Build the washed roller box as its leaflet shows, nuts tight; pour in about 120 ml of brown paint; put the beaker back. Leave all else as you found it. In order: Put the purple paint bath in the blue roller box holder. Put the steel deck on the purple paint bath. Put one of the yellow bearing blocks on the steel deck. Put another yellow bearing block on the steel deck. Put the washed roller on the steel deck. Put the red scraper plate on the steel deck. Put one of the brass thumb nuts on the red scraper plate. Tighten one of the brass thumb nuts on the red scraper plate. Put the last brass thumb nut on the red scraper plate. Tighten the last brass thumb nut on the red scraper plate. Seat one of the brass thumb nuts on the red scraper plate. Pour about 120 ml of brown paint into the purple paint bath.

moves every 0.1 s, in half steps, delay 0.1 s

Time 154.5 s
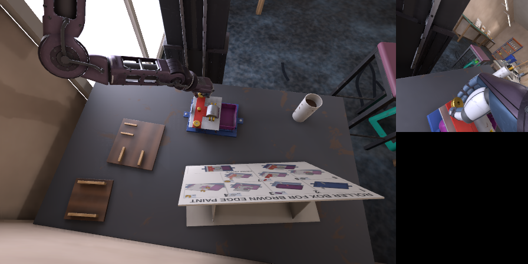C565 R503657363501600501597499526021t517520605i516555605m504551604r492536547l481535542e428579336

R500502500498620501500t496504499i503499500m502503501r500497509l501498508
R500502497497620503500t496510498i503499499m502498499r500497508l501498507e499548706
R497502497497622503500t497519495i502495498m501492497r500499504l501499504
R497500497498622501500t503529489i500490496m500486494r500500498l500501498e558522669
R497500497498622501500i499490497m499485494l501500498
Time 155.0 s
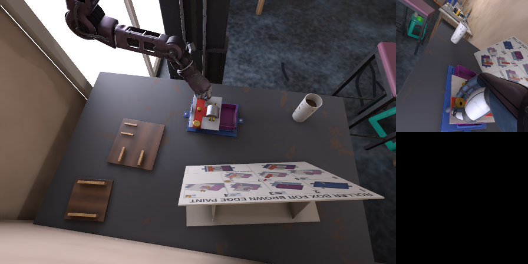C565 R502657364500600501574501433018t514523604i519553604m505554605r492534554l482533548e419595385

R497502497497620503500t503525490m500484493r500500498l501500498e599506623
R497502497498620504500t502523491i499491497m500485493r500500498l500500498
R497500500500610503500t500515495i500494498m500491496l500500499e601500555
R498500501498570501500t499505499i500498499m499497499r500500501
R498502501498518501500t499499500i499501500m499501500l500500501
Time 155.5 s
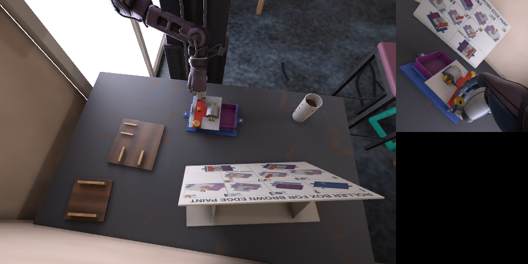C565 R502657363501600501488501401016t517525604i520553605m505554605r492534550l482533545e442597413

R498502501501458502500t499496500i499503500m499503500e465498495
R500502500501414502500i499503500m499503500l500500501
R500500500500388500500
R500500497499382498500e395496397
R500500497499382498500
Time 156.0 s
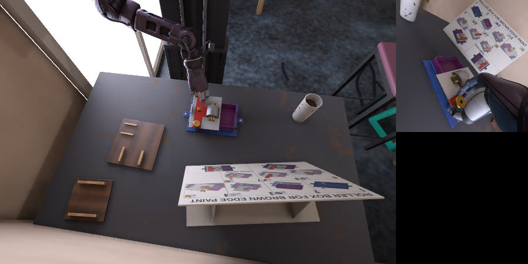C565 R502657364500600500540500408024t516521604i519557605m504558605r492534552l482533547e433597407

R500500497500382500500t499499500i501500500m501501500l500500501
R503498497502380499500t498499500i501501500r500500502e445472323
R503498497502380499500t497499500m501501500l500500501
R500500497503380500500t498499500i500502501l500500501
R497500497503392500500t498499500r500500502l500500501
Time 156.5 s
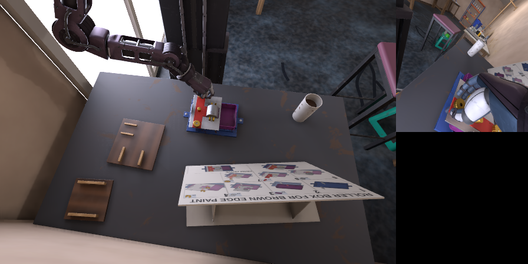C565 R503657364500600499599499484027t514519604i520558605m505559605r492534553l482533548e417592370

R495500494501430502500l500500501
R498500494501470502500l500500501
R500500500
Rl501500501
hold
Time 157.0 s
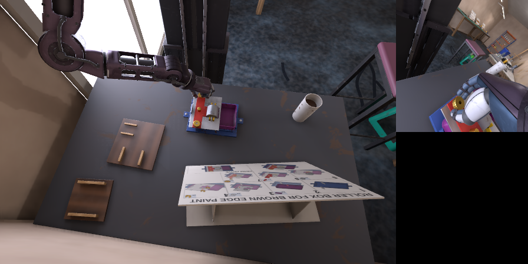C565 R502657363500600500597500525028t513519604i519560606m505559605r492534555l482533549e422583344

hold
hold
hold
hold
R507500499
R511502501
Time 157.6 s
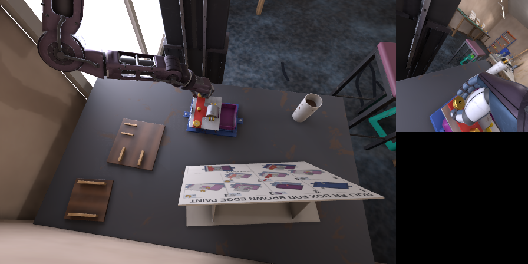C565 R502657363500600500597500525028t513519604i519560606m505559605r492534555l483533550e422583344

R513502510
R509500518
R515498522t500502500
R521498519t501504500
R529498510t501506500
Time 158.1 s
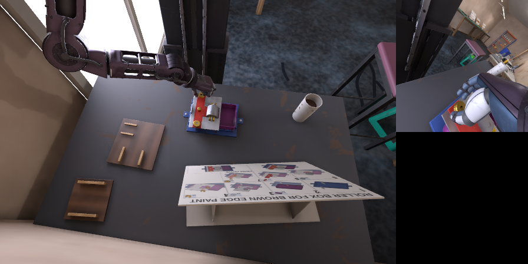C565 R504658366500600500597500525032t512515605i519560606m505559605r492534555l483533550e424585346

R528500500t500509500
R527500489t498511499
R523500481t495512499
R514500473t492510498e514488473
R505500468t490507498e507484471
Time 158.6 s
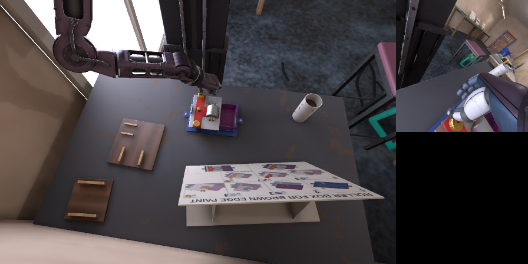C565 R509658367500600500597500524028t521519605i519560606m505559605r492534555l483533550e428587346

R492500471t489500499e497484477
R481502477t492495500e487486487
R476502489t495492501
R474502500t499491502
R479500512t501493502
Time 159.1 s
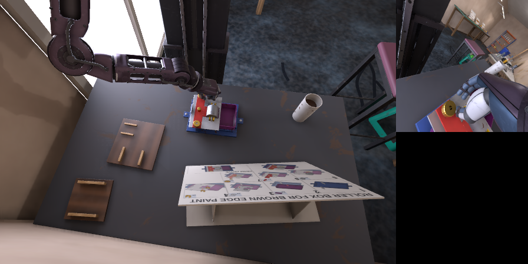C565 R507657361500600500597500525021t508525603i519560606m505559605r492534555l483533550e427584341

R484500518t503494501
R493500521t505496501
R503500523t506498500
R513500520t505501500
R522500518t505503500
